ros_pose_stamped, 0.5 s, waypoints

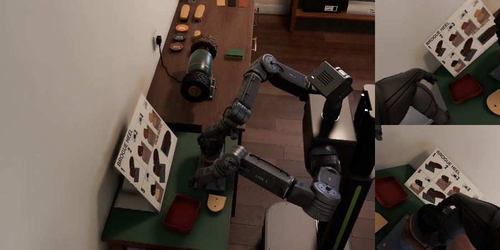R 505 143 216, 0 0 -100, 100 0 0, 61, tips 13 4 105, 18 78 107, 3 78 105, -9 35 47, -18 35 43. L 502 367 247, 0 0 -100, -100 1 0, 81, tips 13 8 104, 20 -87 105, 5 -87 105, -8 -33 55, -18 -33 50. Base. Camera 399 1323 1461, 12 -71 -69, -99 -14 -2
right_pose: {position: {x: 0.5047, y: 0.1427, z: 0.2158}, orientation: {x: -0.708, y: -0.707, z: 0.000, w: 0.000}}
right_gripper: {position: 0.0607}
right_thumb: {thumb_x: 0.0129, thumb_y: 0.0043, thumb_z: 0.1046}
right_index: {index_x: 0.0182, index_y: 0.0776, index_z: 0.1071}
right_middle: {middle_x: 0.0034, middle_y: 0.0775, middle_z: 0.1051}
right_ring: {ring_x: -0.0085, ring_y: 0.0351, ring_z: 0.0473}
right_little: {little_x: -0.0182, little_y: 0.0348, little_z: 0.0428}
left_pose: {position: {x: 0.5022, y: 0.3671, z: 0.2469}, orientation: {x: 0.704, y: -0.710, z: -0.001, w: 0.001}}
left_gripper: {position: 0.0806}
left_thumb: {thumb_x: 0.0125, thumb_y: 0.0079, thumb_z: 0.1039}
left_index: {index_x: 0.0199, index_y: -0.0869, index_z: 0.1050}
left_middle: {middle_x: 0.0053, middle_y: -0.0870, middle_z: 0.1053}
left_ring: {ring_x: -0.0082, ring_y: -0.0334, ring_z: 0.0552}
left_little: {little_x: -0.0175, little_y: -0.0328, little_z: 0.0497}
base: {forward: 0.0000, left: 0.0000, turn_left: 0.000}

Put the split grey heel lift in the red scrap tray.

right_pose: {position: {x: 0.5041, y: 0.1123, z: 0.2158}, orientation: {x: -0.708, y: -0.707, z: 0.000, w: 0.001}}
right_gripper: {position: 0.0463}
right_thumb: {thumb_x: 0.0143, thumb_y: 0.0520, thumb_z: 0.0908}
right_index: {index_x: 0.0184, index_y: 0.0594, index_z: 0.1081}
right_middle: {middle_x: 0.0047, middle_y: 0.0515, middle_z: 0.1001}
right_ring: {ring_x: -0.0085, ring_y: 0.0361, ring_z: 0.0463}
right_little: {little_x: -0.0176, little_y: 0.0339, little_z: 0.0435}
left_pose: {position: {x: 0.5023, y: 0.3318, z: 0.2419}, orientation: {x: 0.707, y: -0.707, z: 0.000, w: 0.000}}
left_thumb: {thumb_x: 0.0126, thumb_y: 0.0079, thumb_z: 0.1042}
left_index: {index_x: 0.0198, index_y: -0.0871, index_z: 0.1055}
left_middle: {middle_x: 0.0053, middle_y: -0.0872, middle_z: 0.1052}
left_ring: {ring_x: -0.0082, ring_y: -0.0335, ring_z: 0.0550}
left_little: {little_x: -0.0177, little_y: -0.0325, little_z: 0.0505}
base: {forward: 0.0003, left: 0.0000, turn_left: 0.000}
